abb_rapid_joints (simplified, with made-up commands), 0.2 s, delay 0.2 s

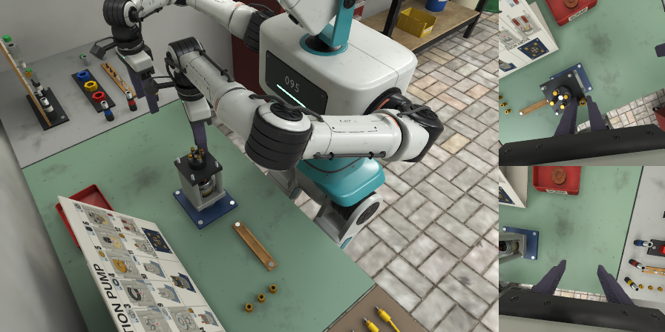R joints 118 75 -103 115 -77 100 -142, 377 -361 192, 0 0 -100, 4 -100 0, 77. L joints 111 -8 -92 87 110 -86 79, 334 -121 185, 0 0 -100, -26 -97 0, 23. Torso joints 346. Base. Camera 574 458 815, -36 -54 -76, -82 57 -1
T_ROB_R: MoveAbsJ [118.1,75.1,-102.5,114.8,-77.4,100.2,-142.2], v10, fine, tool0;
T_ROB_R: g_MoveTo 77.1;
T_ROB_L: MoveAbsJ [110.6,-7.6,-92.3,87.5,110.5,-85.9,79.1], v10, fine, tool0;
T_ROB_L: g_MoveTo 23.0;
Set_torso [346.4];
Set_base [0.0,0.0,0.0];

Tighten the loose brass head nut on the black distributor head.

T_ROB_R: MoveAbsJ [118.0,75.1,-102.6,114.9,-77.4,100.1,-142.2], v10, fine, tool0;
T_ROB_L: MoveAbsJ [115.8,-7.9,-97.3,87.6,116.2,-80.8,130.9], v150, fine, tool0;
T_ROB_L: g_MoveTo 23.6;
Set_base [-0.1,0.0,0.0];
